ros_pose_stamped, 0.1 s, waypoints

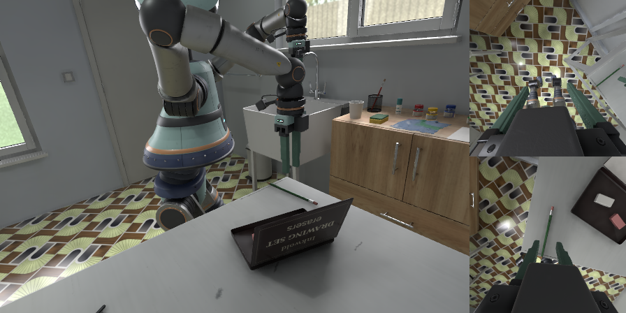R 334 -366 88, -1 0 -100, -68 -73 0, 34. L 407 -55 245, 0 0 -100, 0 -100 0, 80. Camera 230 -1007 384, -6 93 -38, 100 2 -9
right_pose: {position: {x: 0.3336, y: -0.3658, z: 0.0881}, orientation: {x: 0.931, y: -0.366, z: -0.003, w: 0.000}}
right_gripper: {position: 0.0344}
left_pose: {position: {x: 0.4073, y: -0.0548, z: 0.2446}, orientation: {x: 1.000, y: 0.000, z: 0.001, w: 0.000}}
left_gripper: {position: 0.0800}

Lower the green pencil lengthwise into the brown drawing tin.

right_pose: {position: {x: 0.3321, y: -0.3636, z: 0.0546}, orientation: {x: 0.907, y: -0.421, z: -0.001, w: -0.002}}
